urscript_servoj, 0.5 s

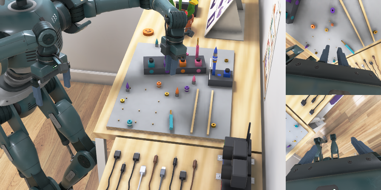R joints 128 50 -101 114 -60 97 -116, 368 -195 1089, 0 0 -100, 0 -100 0, 110. L joints 94 54 -85 91 -82 97 104, 488 285 968, -5 -9 -100, 91 -41 -1, 26. Torso joints 344. Base. Camera 1330 -985 1967, -49 64 -59, 80 60 -1
servoj([2.2425, 0.8663, -1.7667, 1.9886, -1.0490, 1.6942, -2.0299]) # right
rq_move(0) # right
servoj([1.6344, 0.9368, -1.4837, 1.5836, -1.4320, 1.6927, 1.8151]) # left
rq_move(195) # left
set_torso([0.344])
set_base([0.000, 0.000, 0.0000])

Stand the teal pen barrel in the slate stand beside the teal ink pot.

servoj([2.2456, 0.8654, -1.7643, 1.9839, -1.0448, 1.6989, -2.0316]) # right
servoj([1.5924, 0.8450, -1.4980, 1.4537, -1.3322, 1.5305, 2.1101]) # left
set_torso([0.342])
set_base([0.000, 0.000, 0.0002])
